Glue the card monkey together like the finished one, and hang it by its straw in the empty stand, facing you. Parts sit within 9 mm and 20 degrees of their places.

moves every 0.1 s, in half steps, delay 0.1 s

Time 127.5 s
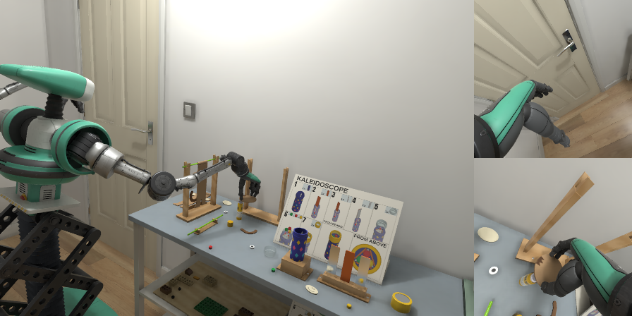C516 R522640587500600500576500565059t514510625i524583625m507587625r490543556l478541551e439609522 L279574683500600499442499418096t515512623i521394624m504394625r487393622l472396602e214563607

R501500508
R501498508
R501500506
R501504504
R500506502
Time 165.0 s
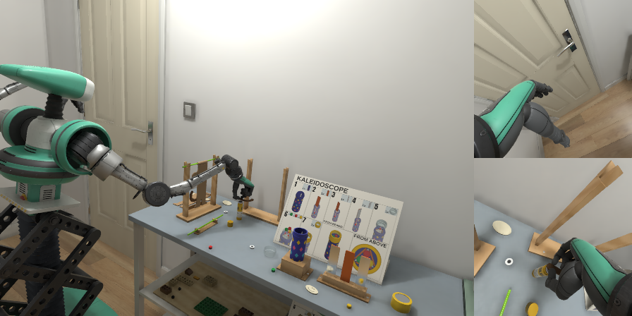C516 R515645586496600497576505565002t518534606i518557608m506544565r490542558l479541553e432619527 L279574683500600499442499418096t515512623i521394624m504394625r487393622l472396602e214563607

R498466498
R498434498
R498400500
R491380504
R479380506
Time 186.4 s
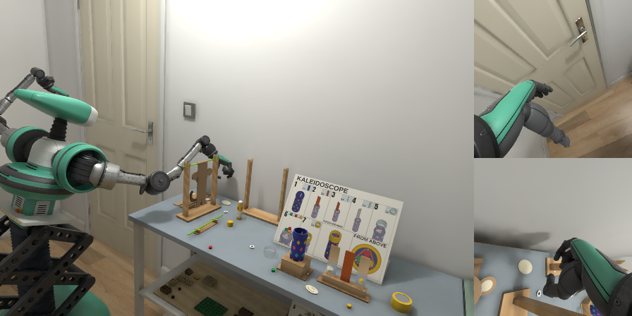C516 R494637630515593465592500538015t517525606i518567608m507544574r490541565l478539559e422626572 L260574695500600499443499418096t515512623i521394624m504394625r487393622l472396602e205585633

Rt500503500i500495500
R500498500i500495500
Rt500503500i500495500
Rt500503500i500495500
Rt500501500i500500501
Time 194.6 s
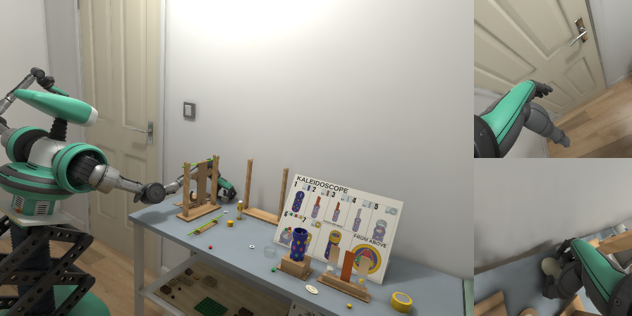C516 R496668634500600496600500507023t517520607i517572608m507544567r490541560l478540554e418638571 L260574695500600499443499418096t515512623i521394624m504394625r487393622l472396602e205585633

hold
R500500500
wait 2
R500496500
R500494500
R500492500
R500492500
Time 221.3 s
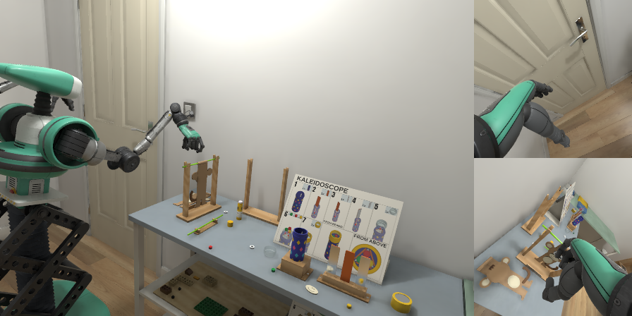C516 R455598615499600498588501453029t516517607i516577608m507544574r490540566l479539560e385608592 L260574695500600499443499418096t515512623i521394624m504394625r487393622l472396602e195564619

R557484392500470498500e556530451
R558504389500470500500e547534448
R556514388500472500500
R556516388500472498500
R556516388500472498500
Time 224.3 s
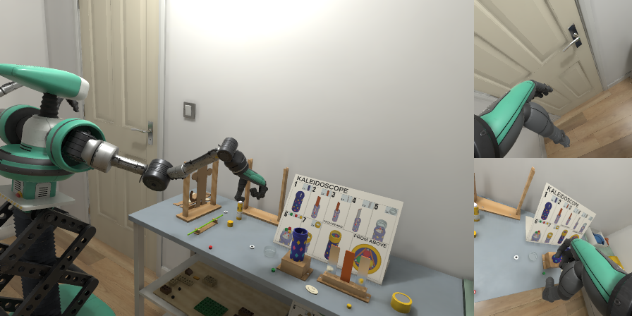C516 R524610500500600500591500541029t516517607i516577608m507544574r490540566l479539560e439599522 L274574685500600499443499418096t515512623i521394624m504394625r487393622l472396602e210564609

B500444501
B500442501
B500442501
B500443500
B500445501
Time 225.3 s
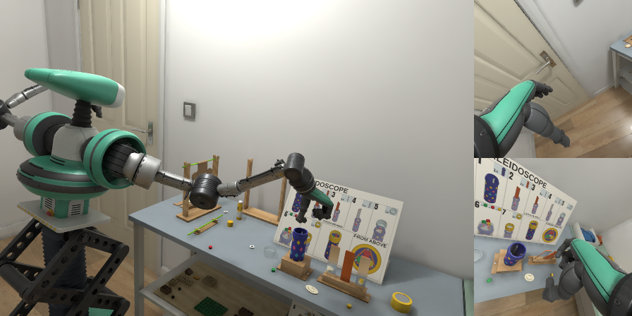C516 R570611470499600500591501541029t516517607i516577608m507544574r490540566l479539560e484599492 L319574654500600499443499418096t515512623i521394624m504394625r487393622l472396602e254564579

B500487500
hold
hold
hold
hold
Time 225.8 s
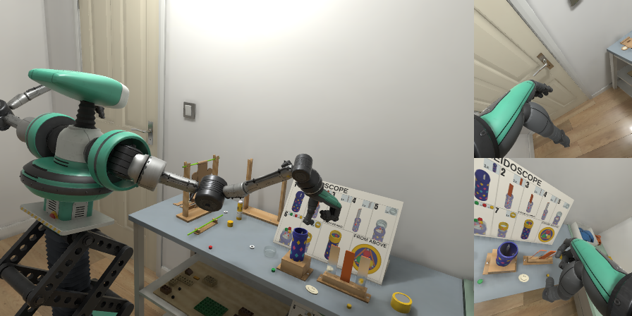C516 R572610469500600500591500541029t516517607i516577608m507544574r490540566l479539560e487599490 L321574653500600499443499418096t515512623i521394624m504394625r487393622l472396602e257564577

hold
hold
hold
hold
R500522500t501505500i501496500
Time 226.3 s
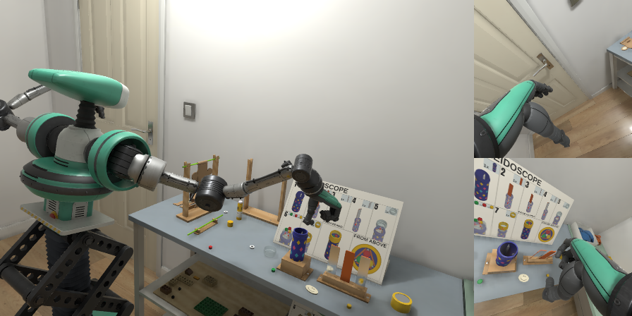C516 R572610469500600500591500541029t516517607i516577608m507544574r490540566l479539560e486599491 L321574653500600499443499418096t515512623i521394624m504394625r487393622l472396602e257564577

R502548498t500503499i500498499l500500499
R504578499t501504499i501496499m500500497r500500497l500500497
R504598499t500501500i500499500m499500500r500500501l500499500
R504612497i500498500r500499500l500499500
R504616497m500500502r500500502l500500502
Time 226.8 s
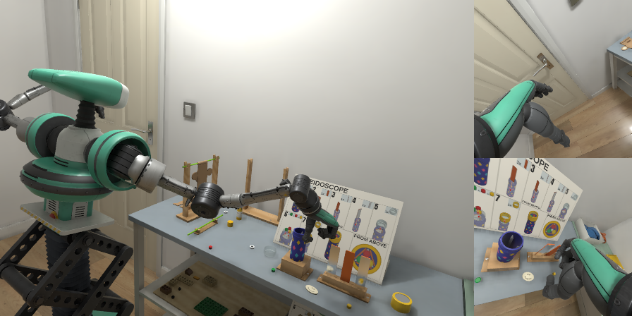C516 R572628469499600501591500541023t516521606i517573607m506544573r490540565l479539559e484606492 L321574653500600499443499418096t515512623i521394624m504394625r487393622l472396602e257564577

R504618497
R504618497t501501500
R504610497498500498500
R504600499e487520496
R502576498
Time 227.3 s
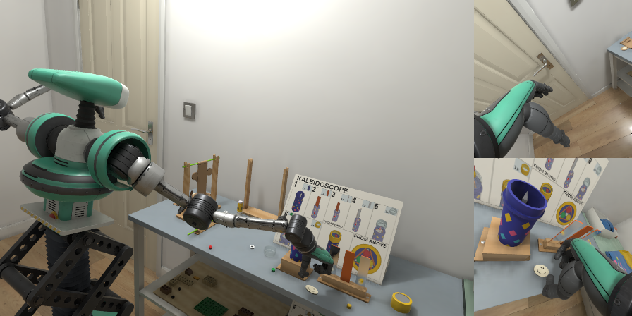C516 R573659468500600500591500541022t517521607i517572607m506544574r490540566l478539560e478616491 L321574652500600499443499418096t515512623i521394624m504394625r487393622l472396602e257564577

R502550498
R500524500
hold
R500498500
hold
hold
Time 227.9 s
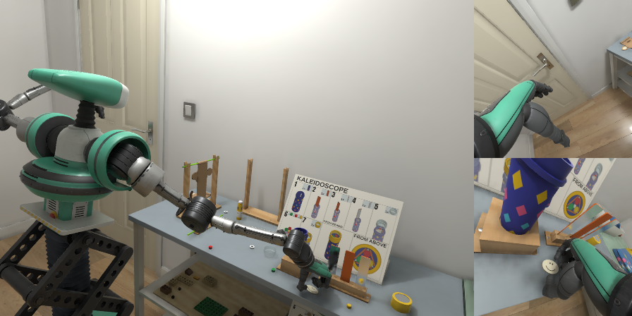C516 R573668468500600500591500541021t517522607i517572607m506544574r490540566l478539560e477618490 L321574653500600499443499418096t515512623i521394624m504394625r487393622l472396602e257564577

R502500500
R502502502
R505504503
R502506502
R500508500
R500508500
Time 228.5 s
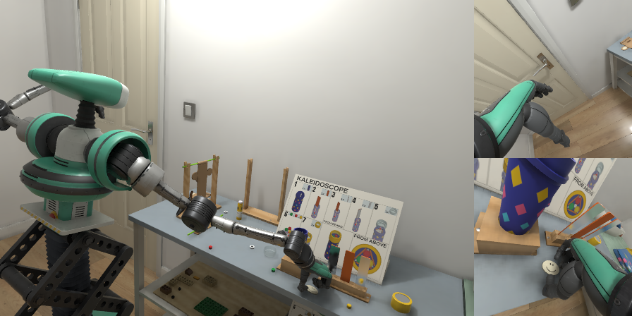C516 R574669468500600500591500541021t517522607i517572607m506544574r490540566l478539560e478618489 L321574653500600499443499418096t515512623i521394624m504394625r487393622l472396602e257564577

R500506500
hold
R500504500
R500504500
R500504500
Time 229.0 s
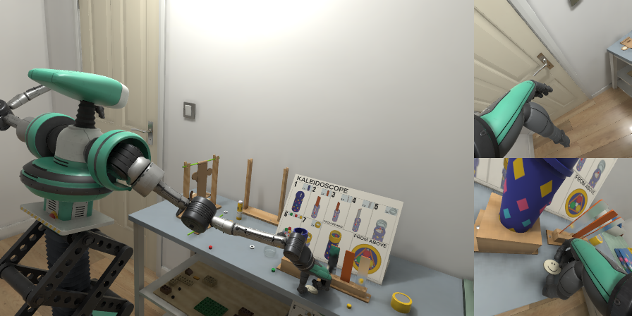C516 R574671468500600500591500541021t517522607i517572607m506544574r490540566l478539560e477618489 L321574653500600499443499418096t515512623i521394624m504394625r487393622l472396602e257564577

R500504500
R500504500
R500500500t499500500
hold
hold
hold
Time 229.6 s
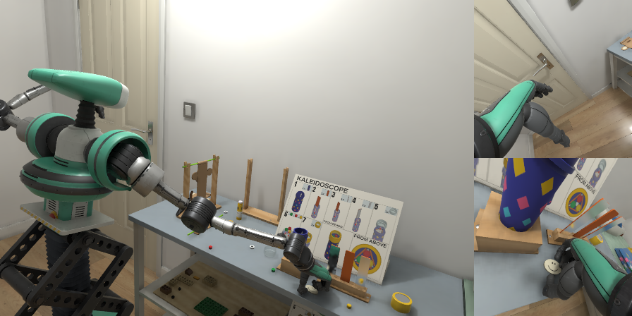C516 R574671468500600500591500541021t516522606i517572607m506544574r490540566l478539560e477618489 L321574653500600499443499418096t515512623i521394624m504394625r487393622l472396602e257564577

hold
Rt500499500
Rt501505500i501496501
hold
Rt501504500i501495500
Rt500502500i500495500
Ri500495500
Rt500498500i500499500l500500499
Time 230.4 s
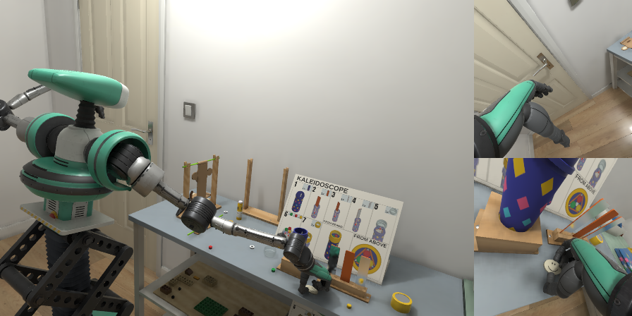C516 R574671468500600500591500541015t517526607i517567608m506544574r490540566l478539560e477618489 L321574653500600499443499418096t515512623i521394624m504394625r487393622l472396602e257564577

R500502500t500501499i500498499m500500497r500500497l501500497
hold
R500502500t500504499i500496499m500500497r500500497l501500497
Ri501496499m500500497r500500497l500500498
Rm500500497r500500497l500500498
R500504500m500500497r500500497l500500498
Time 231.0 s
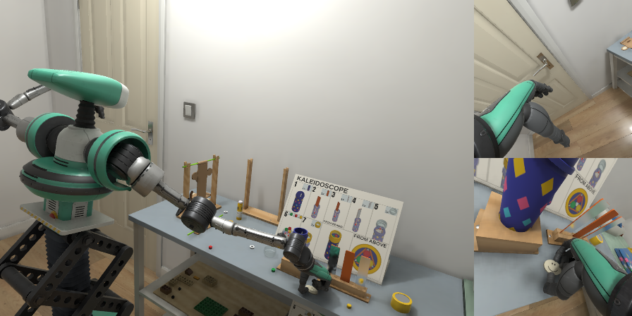C516 R574671468500600500591500541014t517526606i517567608m506544570r490540563l479539556e477618489 L321574653500600499443499418096t515512623i521394624m504394625r487393622l472396602e257564577

hold
Rm500500497r500501498l500501498
hold
hold
R500500500r500501499l500501499
R500498500
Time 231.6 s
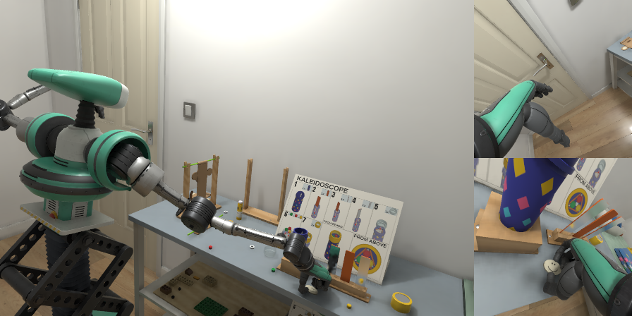C516 R574671468500600500591500541014t517526606i518567608m506544566r490541559l478540553e477618489 L321574653500600499443499418096t515512623i521394624m504394625r487393622l472396602e257564577

R500494502
R500490500
R500486500
R500484498
R500480500t500503499i500495498
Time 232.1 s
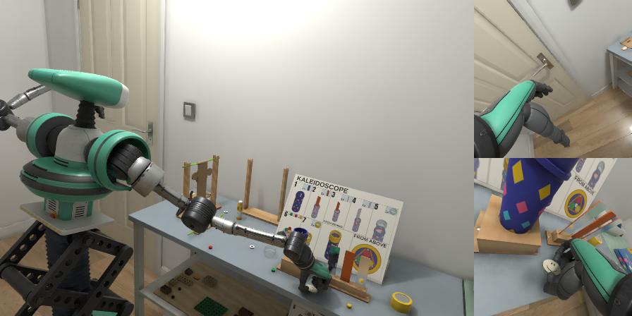C516 R574669468500600500591500541014t517526607i518566608m506544566r490542558l478541552e477618489 L321574653500600499443499418096t515512623i521394624m504394625r487393622l472396602e257564577

R500468500
R500434500
R498400498
R498380498
R496376503e522462508
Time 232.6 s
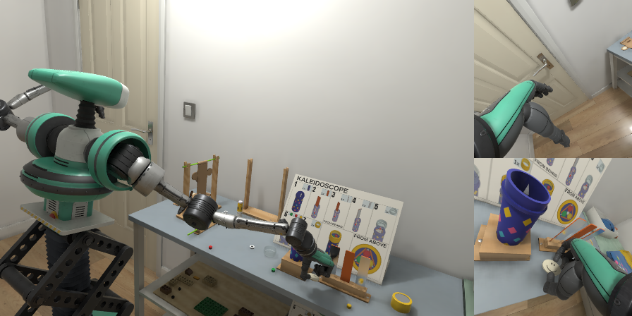C516 R574652468500600499591500541014t517526607i517566608m506544566r490542558l478541552e480614491 L321574653500600499443499418096t515512623i521394624m504394625r487393622l472396602e257564577

R493380518e519462517
R491386536
R484408568
R479432592502498502500
R475460613
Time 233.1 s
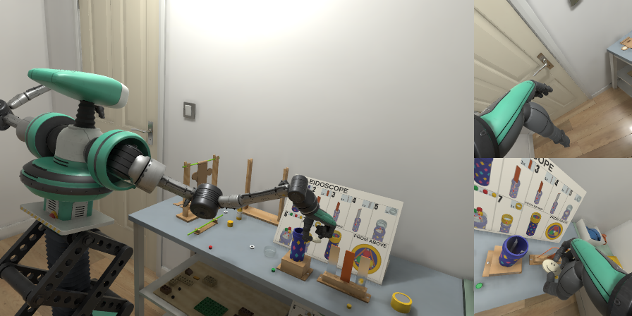C516 R571624479500600499591500541014t517526607i517566608m506544565r490542558l478541552e482609500 L321574652500600499443499418096t515512623i521394624m504394625r487393622l472396602e257564577

R474482619
R474500623500498502500
R475514617
R479542596
R484566568e460536538
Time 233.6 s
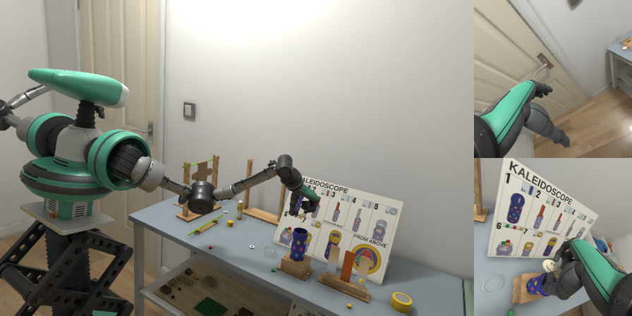C516 R564622509500600500591500542014t517526607i517566608m506544565r490542558l478541552e474616515 L321574653500600499443499418096t515512623i521394624m504394625r487393622l472396602e257564577

R493566536
R498552513
R500528500
hold
hold
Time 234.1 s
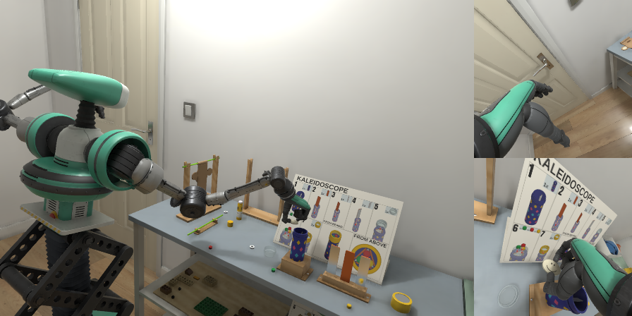C516 R563635516499600500591501542014t517526607i517566608m506544565r490542558l478541552e469621518 L321574652500600499443499418096t515512623i521394624m504394625r487393622l472396602e257564577

hold
hold
B500501500
B500507500
B500518500
B500531500
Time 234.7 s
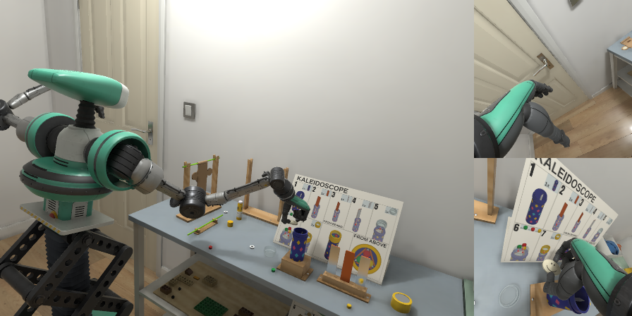C516 R561636517499600500591501542014t517526607i517566608m506544565r490542558l478541552e466620520 L319574653500600500443499418096t515512623i521394624m504394625r487393622l472396602e254564579

B500542499
B500549499
B500553500
B500553500
B500550499
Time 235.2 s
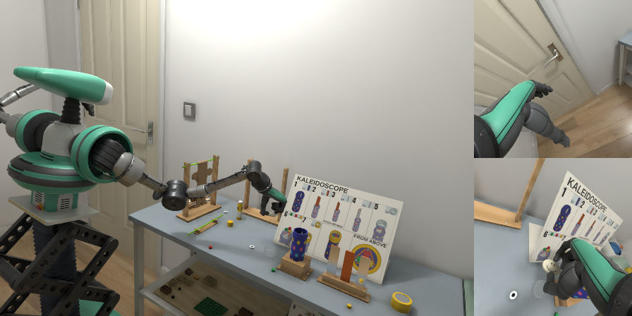C516 R539634532500600500591500542014t517526607i517566608m506544565r490542558l478541552e445620534 L297574669500600499443499418096t515512623i521394624m504394625r487393622l472396602e233564593

B500543499
B499533500
B499521500
hold
hold
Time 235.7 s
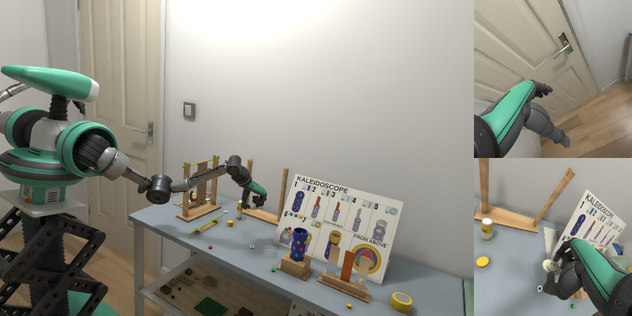C516 R526634540500600500591500542014t517526607i517566608m506544565r490542558l478541552e433621542 L284575677501600499443499418096t515512623i521394624m504394625r487393622l472396602e221564601

hold
hold
hold
hold
Rt499503498
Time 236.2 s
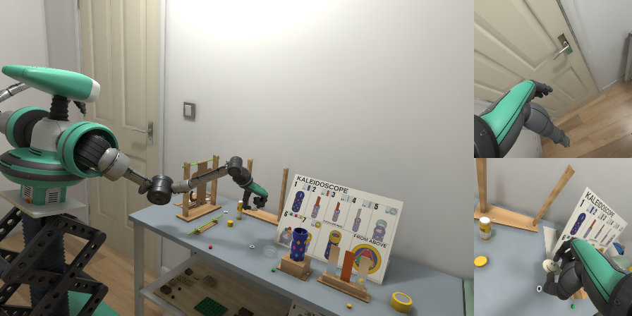C516 R527634539500600500591500542014t517526607i517566608m506544565r490542558l478541552e433621542 L285574677500600499443499418096t515512623i521394624m504394625r487393622l472396602e221564601

hold
hold
hold
hold
Re499492515
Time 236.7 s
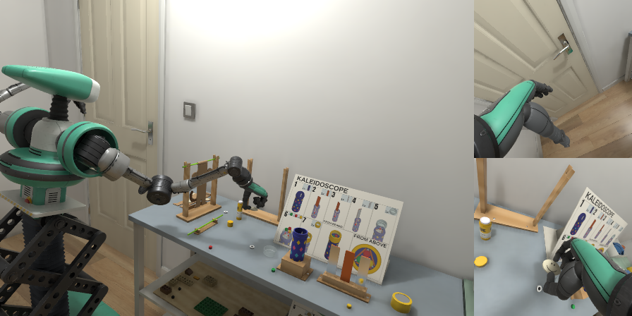C516 R527635539499600500591500542014t517526607i517566608m506544565r490542558l478541552e433621542 L285574677500600499443499418096t515512623i521394624m504394625r487393622l472396602e221564601

Re499476537
R500500498e499464549
Re500456551
R500500500e499452547
R500500500e499458537
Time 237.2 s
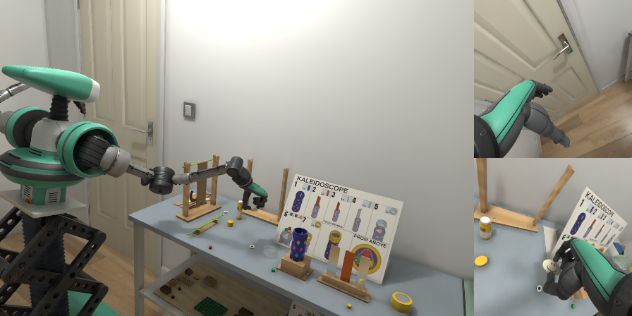C516 R527635539500600501591500542014t517526607i517566608m506544565r490542558l478541552e433611553 L285574677500600499443499418096t515512623i521394624m504394625r487393622l472396602e221564601

Re500478520
hold
hold
hold
hold
R495502519
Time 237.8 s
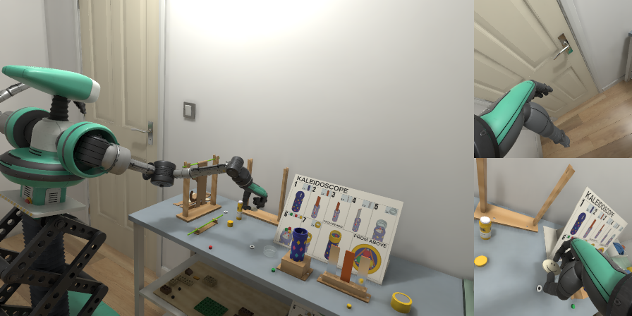C516 R527635539500600500591500542014t517526607i517566608m506544565r490542558l478541552e433608555 L285574677500600499443499418096t515512623i521394624m504394625r487393622l472396602e221564601

R490506543
R485510570
R482512587
R478514598
R477514604500498500500
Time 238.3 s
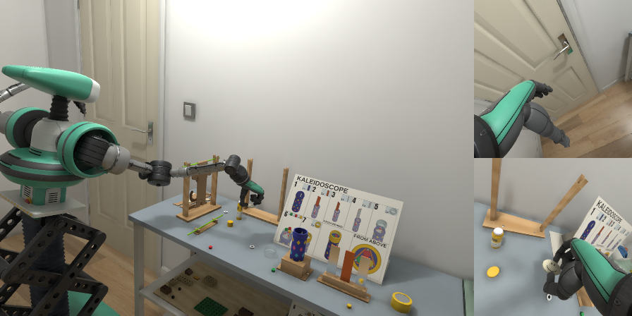C516 R523637555500600500591500542014t517526607i517566608m506544565r490542558l478541552e425610563 L285574677500600499443499418096t515512623i521394624m504394625r487393622l472396602e221564601

R477514606e463516519
R479512606e471530499
R480514597e480534490
R481518583e487530486
R488524555e495528483
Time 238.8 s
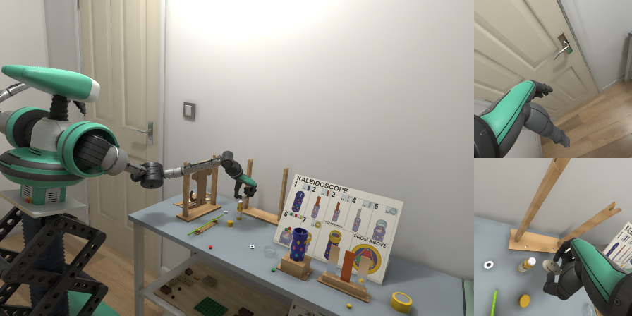C516 R518640579500600499590501543014t517526607i517566608m506544565r490542558l478541552e418615564 L285574677500600499443499418096t515512623i521394624m504394625r487393622l472396602e221564601

R495526527e500526480
R498520509
hold
hold
hold
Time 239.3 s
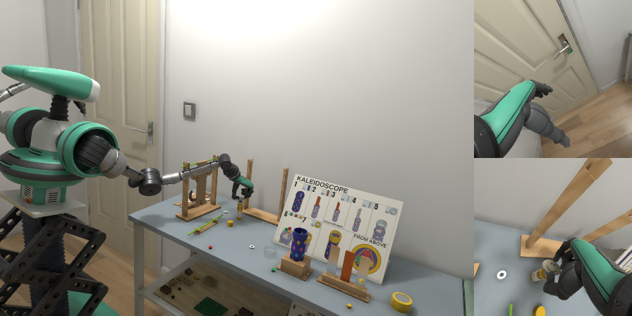C516 R516645587500600500590500543014t517526607i517566608m506544565r490542558l478541552e417620561 L285574677500600499443499418096t515512623i521394624m504394625r487393622l472396602e221564601

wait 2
R500498498
R499498494e504506491
R499500494e505512485
R499504496e507512484
R500504500500498500500e506510487
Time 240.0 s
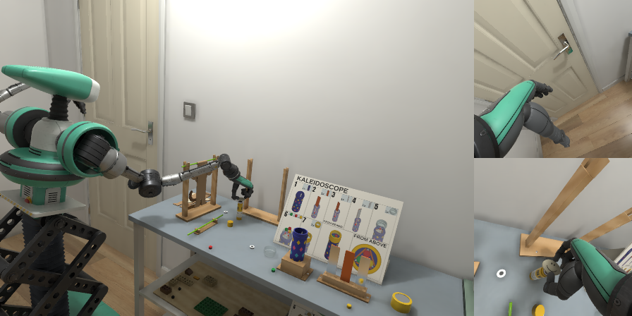C516 R516646586500600500590500543014t517526607i517566608m506544565r490542558l478541552e418622559 L285574677500600499443499418096t515512623i521394624m504394625r487393622l472396602e221564601

R500504500e506508487
Re506508487
R500502500
Re506508487
R500502500
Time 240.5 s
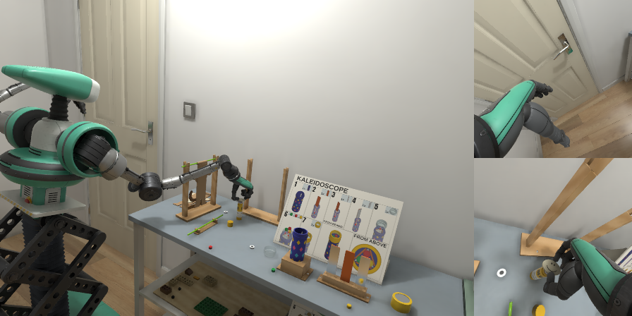C516 R516646586500600500590500544014t517526607i517566608m506544565r490542558l478541552e419624555 L285574677500600499443499418096t515512623i521394624m504394625r487393622l472396602e221564601

R500502500e505508485
R500502500e505508485
R500502498e505508485
R500502500e506506487
R500502502e506506487
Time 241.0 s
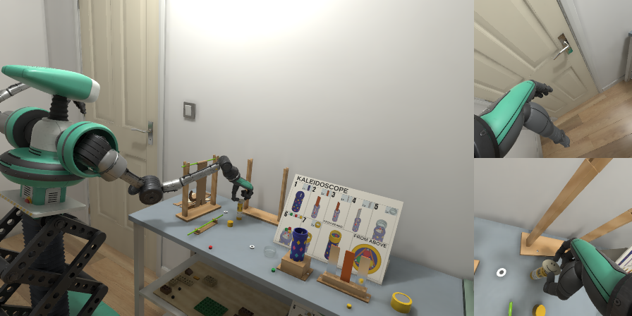C516 R516647586500600500590501544014t517526607i517566608m506544565r490542558l478541552e420626552 L285574677500600499443499418096t515512623i521394624m504394625r487393622l472396602e221564601

Re506506487
R500502498
R500502500e506506487
R500500500e500500500
hold
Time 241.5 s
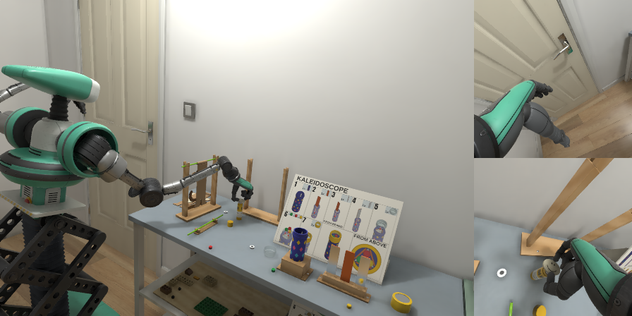C516 R516648586499600500590501543014t517526607i517566608m506544565r490542558l478541552e421627549 L285574677500600499443499418096t515512623i521394624m504394625r487393622l472396602e221564601

hold
hold
hold
hold
R500500498501500496500
R500500498503500493500e493516485
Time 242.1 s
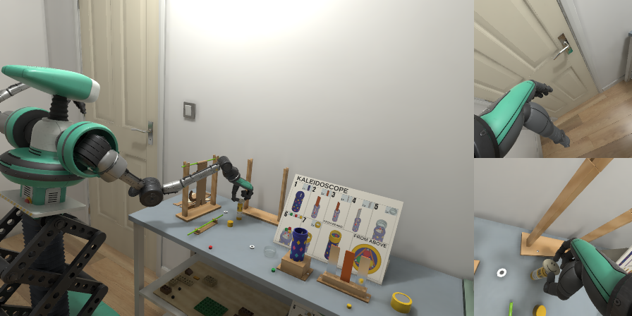C516 R516648586500600500590500544014t517526607i517566608m506544565r490542558l478541552e421627550 L285574677500600499443499418096t515512623i521394624m504394625r487393622l472396602e221564601

R500500500498500502500e514504479
R502500502493500516500e533484481
R502496500
R500492498497500507500e516492489
R492490501e504502489
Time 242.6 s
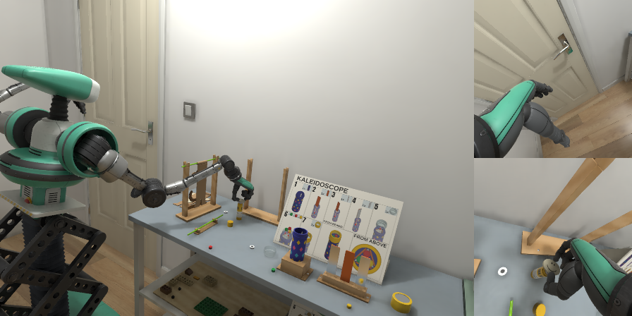C516 R516647586495600497590506543014t517526607i517566608m506544565r490542558l478541552e425626546 L285574677500600499443499418096t515512623i521394624m504394625r487393622l472396602e221564601

R486496503
R488504502
R496508501
R500506500
R500502500502500498500
